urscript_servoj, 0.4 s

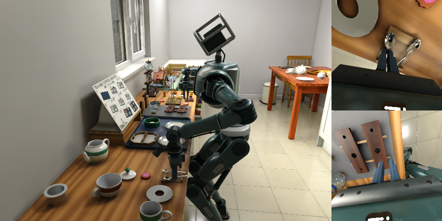R joints 109 113 -111 135 -97 93 -66, 239 -421 871, 0 0 -100, -100 1 0, 15. L joints 95 112 -120 115 -103 68 -160, 232 513 765, 0 0 -100, 25 -97 0, 5. Torso joints 331. Base. Camera 127 1466 1411, 14 -94 -33, -99 -14 -2
servoj([1.9016, 1.9652, -1.9330, 2.3549, -1.6954, 1.6208, -1.1559]) # right
rq_move(221) # right
servoj([1.6609, 1.9470, -2.0886, 2.0040, -1.7924, 1.1926, -2.7843]) # left
rq_move(244) # left
set_torso([0.331])
set_base([0.000, 0.000, 0.0000])

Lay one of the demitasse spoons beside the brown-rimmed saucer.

servoj([1.9017, 1.9643, -1.9331, 2.3547, -1.6952, 1.6209, -1.1552]) # right
servoj([1.6512, 1.9758, -1.9846, 2.0911, -1.7714, 1.2924, -2.7506]) # left
rq_move(255) # left
